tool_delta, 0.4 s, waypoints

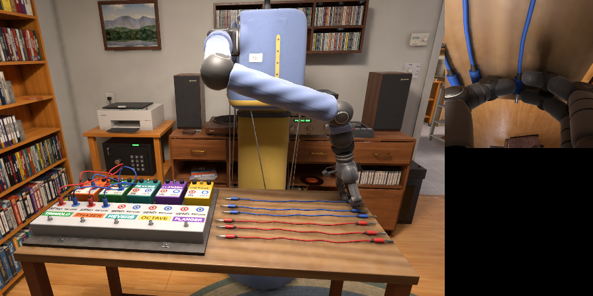R 479 531 891, 26 97 -2, 7 0 100, 7, tips 0 -16 159, 15 13 159, -15 13 160. Base. Camera 537, 0 33 95, 100 1 0

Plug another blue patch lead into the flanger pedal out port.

R497499478501499505493t500511493i500492496m500490494 B500500500
